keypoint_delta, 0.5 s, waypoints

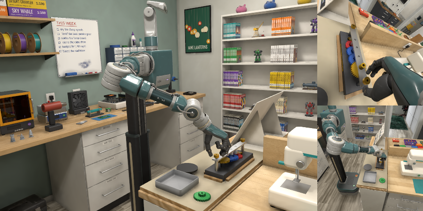R 218 426 1038, -1 100 0, 99 1 14, 32, tips 15 23 124, 24 70 125, 6 70 125, -10 40 66, -22 40 59. Base. Camera 550, -1 20 98, 100 5 0

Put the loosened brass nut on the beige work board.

R500500501508500529490500472t500500500m499499500r500500500l500500500 B500500500
